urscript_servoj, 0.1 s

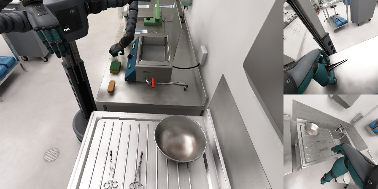R joints 118 48 -75 96 -95 99 -133, 464 -185 1319, 0 0 -100, 100 0 0, 96, tips 15 -12 123, 21 106 124, 4 106 125, -13 107 122, -28 104 102. L joints 79 85 -127 124 -81 66 83, 117 275 906, -19 18 -97, 65 76 1, 20, tips 16 -23 106, 17 -71 108, 6 -43 74, -10 -40 66, -22 -39 59. Torso joints 836. Camera 1073 -333 1642, -52 46 -72, 66 75 0
servoj([2.0616, 0.8346, -1.3112, 1.6795, -1.6604, 1.7234, -2.3160]) # right
rq_move(0) # right
set_thumb([0.015, -0.012, 0.123]) # right
set_index([0.021, 0.106, 0.124]) # right
set_middle([0.004, 0.106, 0.125]) # right
set_ring([-0.013, 0.107, 0.122]) # right
set_little([-0.028, 0.104, 0.102]) # right
servoj([1.3703, 1.4811, -2.2233, 2.1686, -1.4095, 1.1574, 1.4494]) # left
rq_move(203) # left
set_thumb([0.016, -0.023, 0.106]) # left
set_index([0.017, -0.071, 0.108]) # left
set_middle([0.006, -0.043, 0.074]) # left
set_ring([-0.010, -0.040, 0.066]) # left
set_little([-0.022, -0.039, 0.059]) # left
set_torso([0.836])

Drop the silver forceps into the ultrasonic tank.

servoj([1.3567, 1.4677, -2.2286, 2.1566, -1.4158, 1.1338, 1.4448]) # left
set_little([-0.021, -0.039, 0.059]) # left
